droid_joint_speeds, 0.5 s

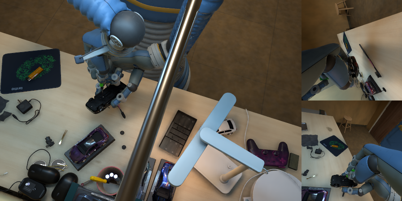R joints 100 4 70 81 111 99 31, 597 -27 225, 21 3 -98, -70 -69 -17, 0, tips 27 63 197, 42 86 199, 11 89 199, -19 69 90. L joints 108 -5 10 117 -42 66 -98, 606 -5 99, 88 -25 -40, 34 92 17, 32, tips 27 -37 198, 27 -117 199, 11 -72 101, -19 -69 90. Torso joints 326. Camera 1005 231 993, -44 -8 -90, -31 95 6

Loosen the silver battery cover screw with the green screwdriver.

[0.20, -0.05, -0.20, 0.53, -0.55, -0.12, -0.65, 1.00, 0.000, 0.000, 0.000, 0.000, 0.000, 0.000, 0.000, 0.000, 0.000, 0.000, 0.000, 0.000, 0.00, 0.00, 0.00, 0.00, 0.00, 0.00, 0.00, 0.89, 0.000, 0.000, 0.000, 0.000, 0.000, 0.000, 0.000, 0.000, 0.000, 0.000, 0.000, 0.000, 0.000]
